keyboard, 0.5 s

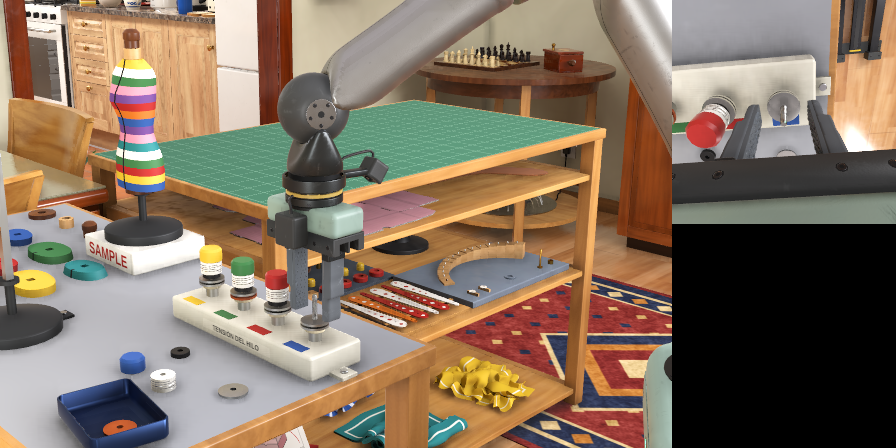R -25 391 994, 0 100 0, 69 0 -72, 43. Base. Camera 465, 0 29 96, 100 0 0

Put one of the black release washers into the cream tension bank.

> a35 r40 w5 x2
